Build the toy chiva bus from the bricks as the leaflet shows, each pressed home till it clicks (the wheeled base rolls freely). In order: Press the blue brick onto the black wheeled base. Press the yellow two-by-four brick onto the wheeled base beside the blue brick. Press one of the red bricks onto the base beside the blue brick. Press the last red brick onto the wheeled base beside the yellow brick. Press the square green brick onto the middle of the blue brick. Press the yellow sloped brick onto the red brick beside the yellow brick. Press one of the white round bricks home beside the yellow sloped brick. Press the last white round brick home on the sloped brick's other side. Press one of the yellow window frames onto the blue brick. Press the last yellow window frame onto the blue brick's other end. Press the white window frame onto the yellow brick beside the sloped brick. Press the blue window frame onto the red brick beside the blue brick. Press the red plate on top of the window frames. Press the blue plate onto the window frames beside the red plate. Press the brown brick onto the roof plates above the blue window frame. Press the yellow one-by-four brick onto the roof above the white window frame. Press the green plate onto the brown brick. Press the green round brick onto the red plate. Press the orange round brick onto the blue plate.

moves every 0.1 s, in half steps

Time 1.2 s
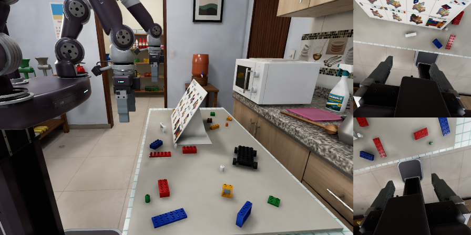C520 R461554392499600500502500400094e427437377 L473541495500600500502500400094e426438473

R499498498 L499498498
R499492498 L499492498
R499480498e500482500 L499478498e500482500
R496466498e503466500 L496464498e500464500
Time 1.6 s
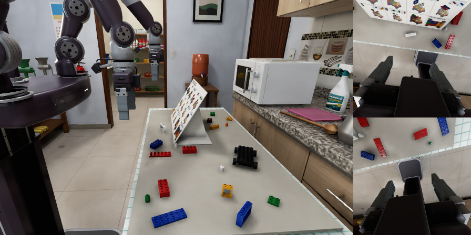C520 R461551392499600500502500400094e426436377 L474538495500600500502500400094e426436473

R496462498e504460502 L496460498e503458500
R497470500e504468502 L496468498e503468500
R499484498e503484500 L499484498e503484500
R499494498
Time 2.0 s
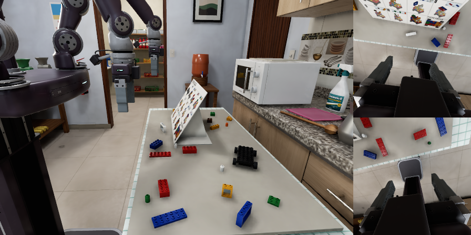C520 R461546392499600500502500400094e427429378 L473533495499600500502500400094e426429473

L499498498
hold
hold
L498516486500506500500
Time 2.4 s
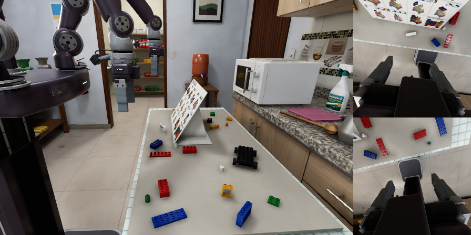C520 R461546392499600500502500400094e427429378 L473533495500600500502500400094e426430473

L501538470500510500483
L502560456500516500500
L500574448502520499500
L498580443500522497500
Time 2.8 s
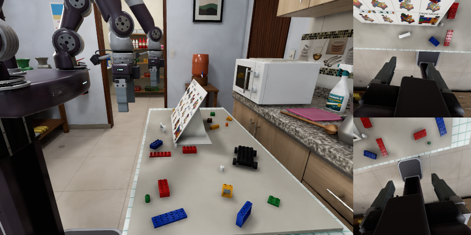C520 R461546392499600500502500400094e427429378 L474548485499600501489500401077e433434472

L500578442499522498500
L500580442499522498500
L501580443500522497500
L501580443500520497500
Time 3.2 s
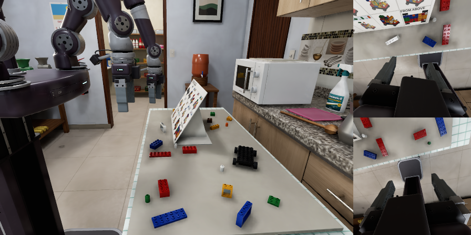C520 R461546392499600500502500400094e427429378 L475565473500600500473500404077e443444468

L500580442500520500500
L500582442500522500500
L501580443499522498500
L501580443499522498500
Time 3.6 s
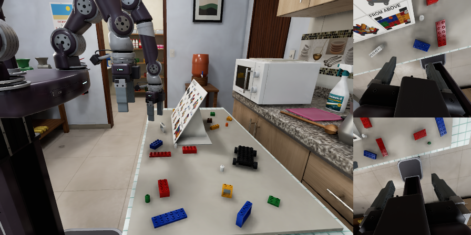C520 R461546392499600500502500400094e427429378 L476583461500600500459500409077e454457461

L501576446499520498500
L499562456499516498500
L498544467499512498500
L500522482
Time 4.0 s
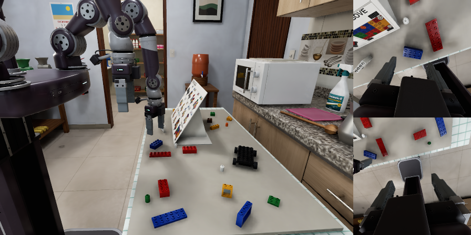C520 R461546392499600500502500400094e427429378 L476595453500600500449500414077e459469454

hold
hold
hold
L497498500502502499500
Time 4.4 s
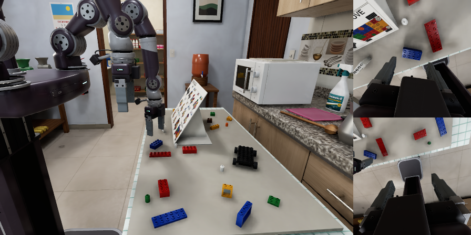C520 R461546392499600500502500400094e427429378 L476595453500600500449500414077e460470453

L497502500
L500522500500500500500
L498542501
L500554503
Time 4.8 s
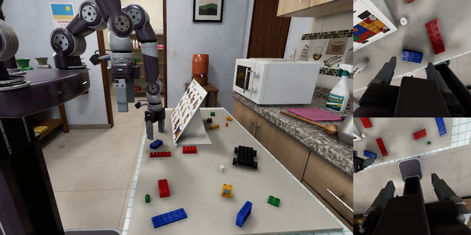C520 R461546392499600500502500400094e427429378 L476602453500600500448500414077e461475453

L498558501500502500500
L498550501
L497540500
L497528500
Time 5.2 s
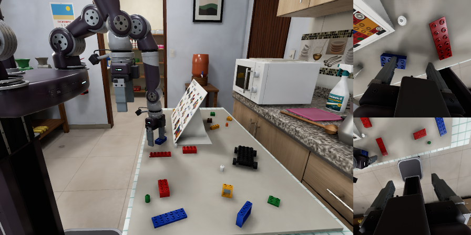C520 R460546392499600500502500400094e427429378 L477609453501600501448501415076e463483453

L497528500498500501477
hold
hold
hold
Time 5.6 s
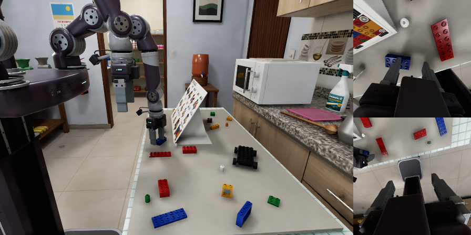C520 R460546392499600500502500400094e427429378 L478609454501600502448502415055e462484453

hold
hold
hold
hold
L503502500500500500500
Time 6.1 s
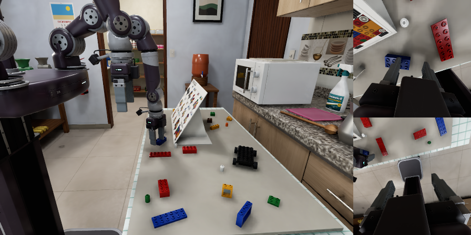C520 R460546392499600500502500400094e427429378 L478609454502600502448502415055e462484453

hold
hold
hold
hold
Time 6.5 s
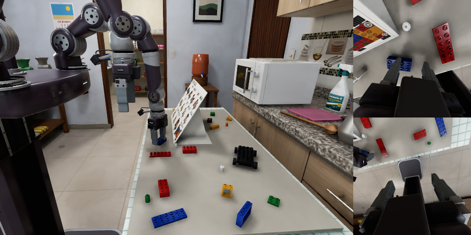C520 R461546392499600500502500400094e427429377 L479609454502600503448503415054e462484453

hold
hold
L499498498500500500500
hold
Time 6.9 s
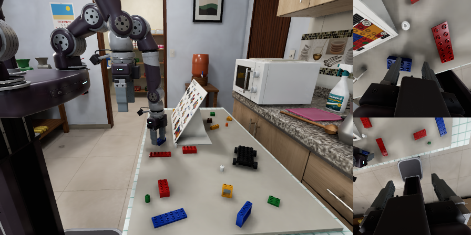C520 R461546392499600500502500400094e427429377 L479609454502600502448503415053e462484453

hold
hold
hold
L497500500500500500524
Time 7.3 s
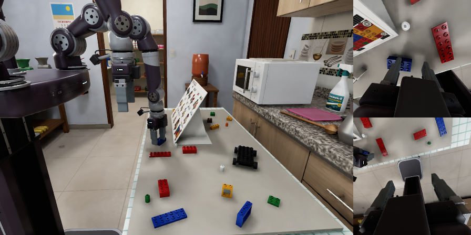C520 R461546392499600500502500400094e427429377 L479609454502600502448503415053e462483453

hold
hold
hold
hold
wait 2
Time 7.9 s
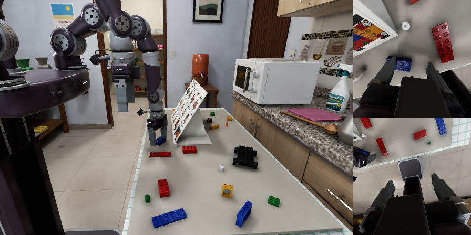C520 R461546392499600500502500400094e427429378 L479609454502600502448503415077e462484453

L487494498497500503500
L481486503495500504500
L496470522498498501500
L511458541500494500500
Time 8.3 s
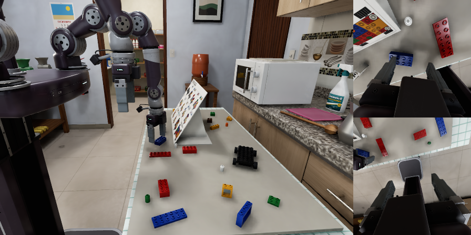C520 R461546392499600500502500400094e427429378 L478605457501600500449501414078e463480455

L515464542500494500500
L513476534500496500500
L509488519
L502494506500498500500
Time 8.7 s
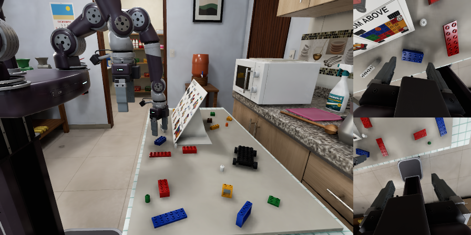C520 R461546392499600500502500400094e427429377 L480600463501600500451500413078e462475461

hold
L499498498
L499502498
L499516498
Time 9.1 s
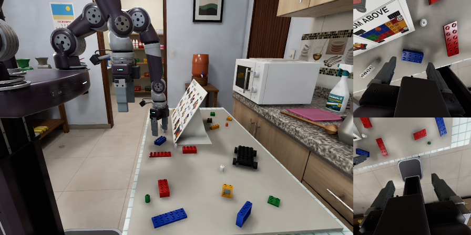C520 R461546392499600500502500400094e427429378 L480601463501600500452500412078e462476461

L499530498
L499538498
L499540498
L499536498500498500500
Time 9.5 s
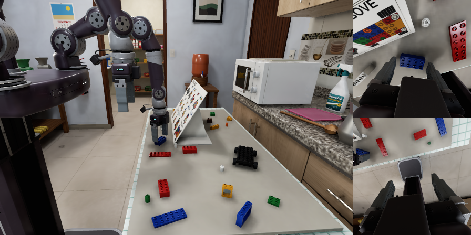C520 R461546392499600500502500400094e427429378 L480609463500600500452500412078e464483461

L497528500
L497514500
L499504498
hold
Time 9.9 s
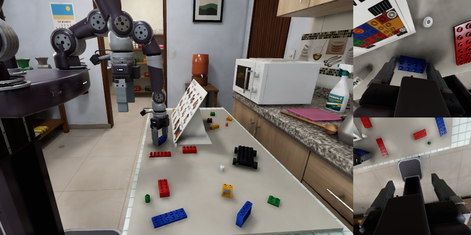C520 R461546392499600500502500400094e427429378 L481613463500600500453500412078e464487461

L499498498500500500476
hold
hold
L498498501
hold
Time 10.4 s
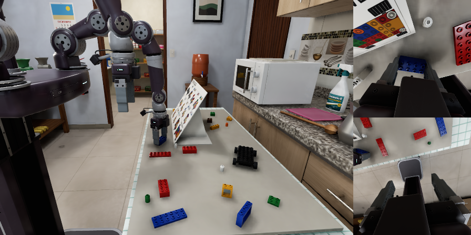C520 R461546392499600500502500400094e427429378 L481613463500600500453500412063e464487461

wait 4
L497496497
hold
hold
hold
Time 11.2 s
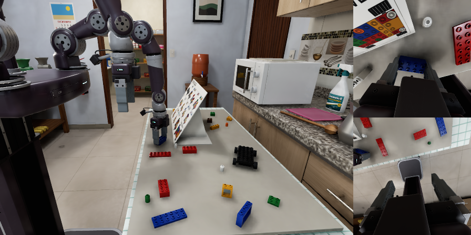C520 R461546392499600500502500400094e427429378 L480612463500600500453500412063e464487461

L500474497
L503448492500504500500
L516432473500522500500
L529426454500540500500
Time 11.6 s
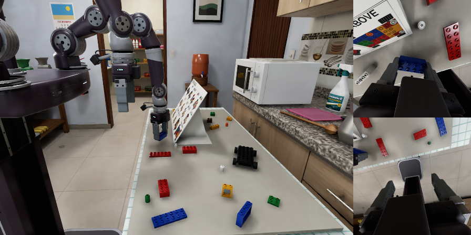C520 R461546392499600500502500400094e427429378 L482603460500600500447500415063e463479459

L538422443501548502500
L538424440501550502500
L540426439500550500500
L540426439498548501500
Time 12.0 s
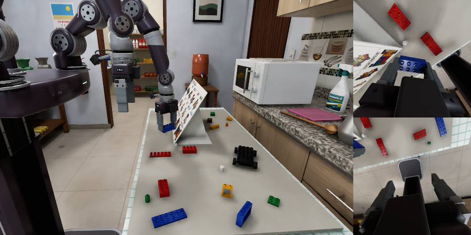C520 R461546392499600500502500400094e427429378 L491587448500600501420501440063e460467450

L541424441498550501500
L541426441500552500500
L538432443500558500500
L536440447500560500500
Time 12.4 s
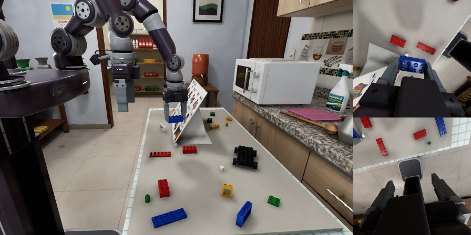C520 R461546392499600500502500400094e427429378 L500572436500600501403500475063e457460443

L530458455500544500500
L521478466500524500500
L511492482499510498500
L503496495499504498500
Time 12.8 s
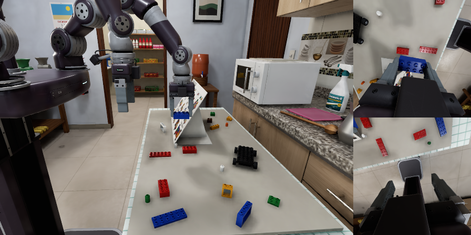C520 R461546392499600500502500400094e427429378 L506566428500600501400500498063e457460440

hold
hold
hold
hold
B502502498
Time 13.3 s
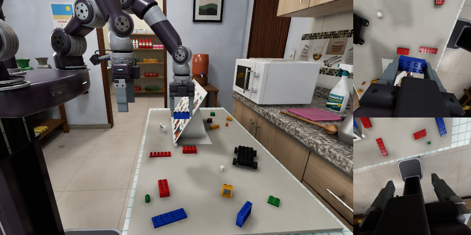C520 R461546392499600500502500400094e427429378 L506566428500600501400500498063e457460440

B508506492
B518513484
B527521476
B535527469
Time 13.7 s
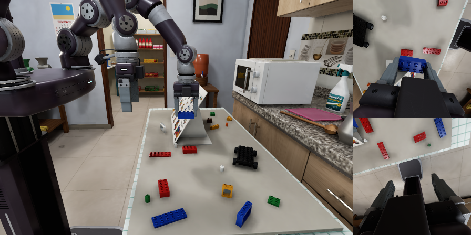C520 R465546392500600500497500400094e432429381 L512565427501600501400501503063e465460441

B542532463
B548536459
B552538455
L500500500 B553539453
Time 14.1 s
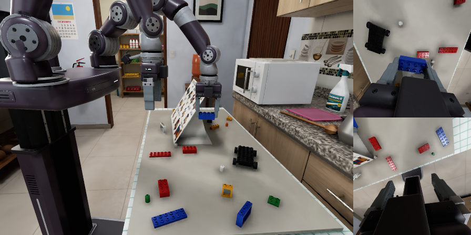C520 R484546398499600500486500401094e448429389 L534566426500600500401500515063e488460445

B554540453
B552538455
B549536457
B543532462
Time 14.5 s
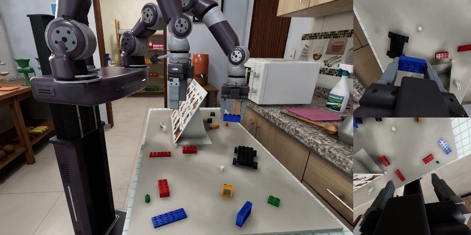C520 R504546399499600500472500404094e467429395 L558566421500600500404500528063e514460446

B536527468
B527521475
B519515482
B510508491
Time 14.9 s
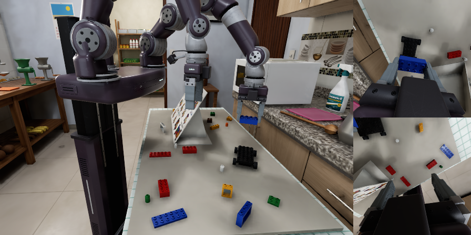C520 R515546399499600500465500406094e478429398 L570566416500600500407500535063e528460445

hold
hold
hold
hold
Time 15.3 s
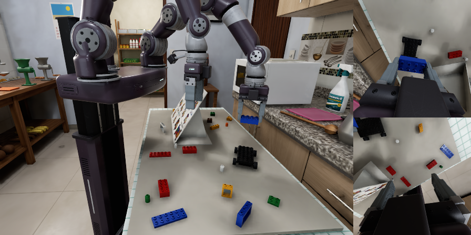C520 R515546399499600500464500407094e478429398 L570566416501600500407501536063e529460445

hold
hold
hold
hold
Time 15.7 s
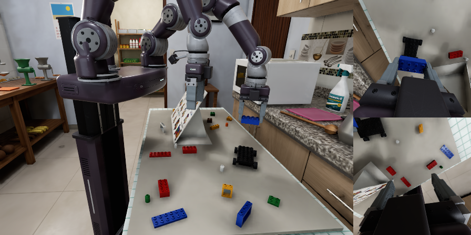C520 R516546399499600500464500407094e479429398 L571566416500600500407500536063e530460445

L496502501
L498522501
L503546503
L504572505
